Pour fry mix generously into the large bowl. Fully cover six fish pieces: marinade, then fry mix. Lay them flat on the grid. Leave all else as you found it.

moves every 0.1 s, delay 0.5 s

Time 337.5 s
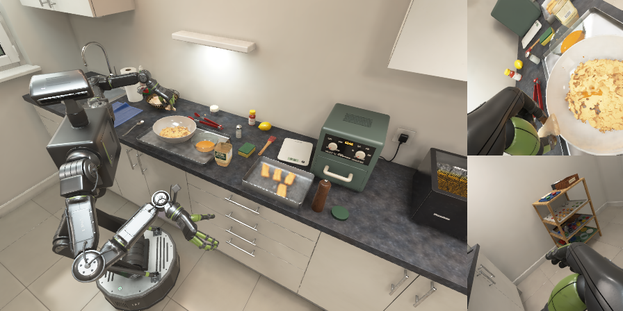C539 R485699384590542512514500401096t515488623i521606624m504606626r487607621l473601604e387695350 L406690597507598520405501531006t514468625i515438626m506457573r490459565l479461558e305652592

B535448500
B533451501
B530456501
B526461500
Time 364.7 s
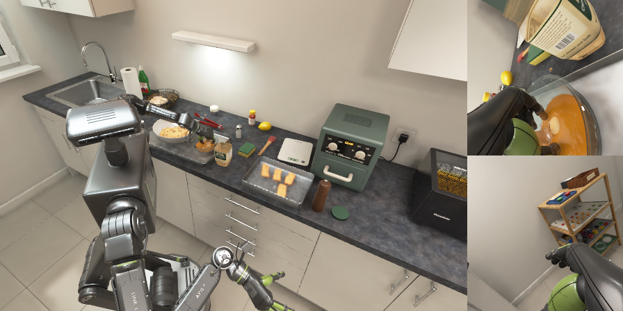C539 R541699330590542513514500401096t515488623i521606624m504606626r487607621l473601604e445694293 L464719547499593538400500497024t515480624i515426625m506457575r490460566l479461560e369651538

L499504499i501505499
L500503500t501493499i501510498m500500498r500500498l500500498
Lt502488497i502515496m500500497r500500497l501500497
Lm500500497
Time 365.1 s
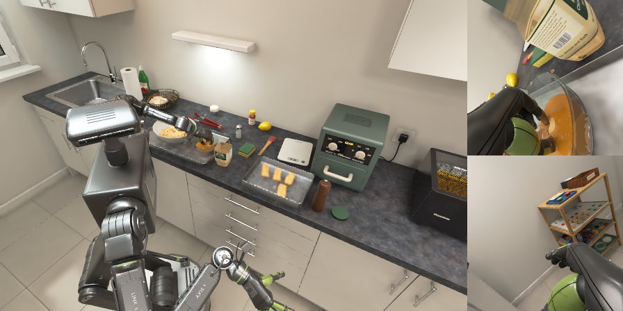C539 R541699329590542513514500401096t515488623i521606624m504606626r487607621l473601604e445694293 L464721547509592538401511497008t515469624i515437626m506457575r490460566l479461560e366651537

L499502500499501501500i502510497m500500497r500500497l501499497
L498501495496502504500t502494499i501506498m500500497r500500497
L498500490493503508500t503497500i501504499m500500497l500500498
L497499486492504509500t502498500i500503499m500500497r499500497l500500498
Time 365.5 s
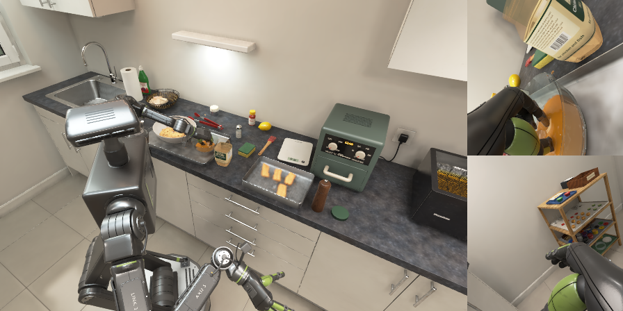C539 R540699329590542513514500401096t515488623i521606624m504606626r487607621l473601604e445694293 L464722546512592538401514497005t513468624i516440625m506457573r490460565l479461559e365651536

L496499485492504507500t503498500i500502500r499499499
L495500485492503505500t502498500m500499500l500499500
L495500486493503503500i500502500m500500502r500499502l500500502
L496500491496502502500m500500503r500500503
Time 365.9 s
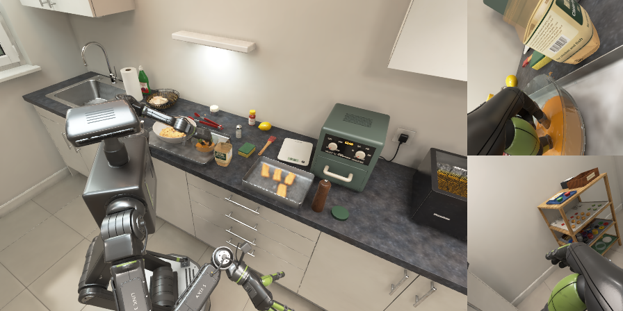C539 R540699329590542513514500401096t515488623i521606624m504606626r487607621l473601604e445694293 L463721545509593535401510498000t513465623i516443625m506456569r491460561l479460555e365651536

Lm500501503l500501502
Lm500500503r500500502l501501502
Lr500500502
hold
